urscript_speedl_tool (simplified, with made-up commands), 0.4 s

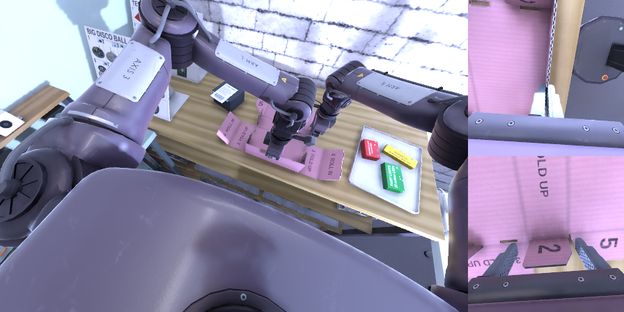R 337 566 402, 0 100 0, 41 0 91, 93. L 147 539 284, 0 100 1, -41 1 -91, 3. Base. Head 24 62. Camera 600, 0 89 46, 100 0 0

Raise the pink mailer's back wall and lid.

right: speedl(in_tool([0.000, -0.010, 0.004, 0.00, 0.00, 0.00]), a=5)
right: rq_move(38)
left: speedl(in_tool([0.000, 0.001, 0.012, 0.00, 0.00, 0.00]), a=5)
left: rq_move(254)
set_base([0.000, 0.000, 0.000])
set_head([0.00, 0.00])
